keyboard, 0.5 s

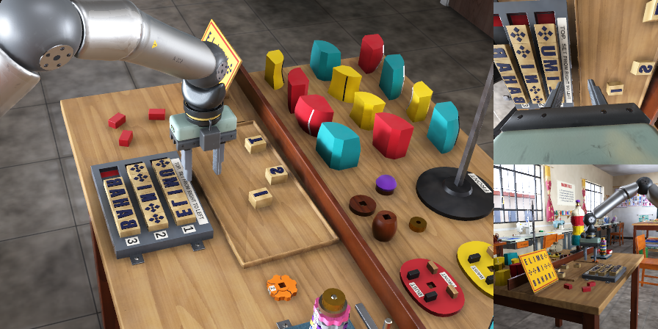R -43 785 973, 0 100 -1, 92 0 39, 47. Base. Camera 1643, 3 62 78, 100 -5 0

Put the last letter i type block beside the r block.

> d94 f8 s2 q2
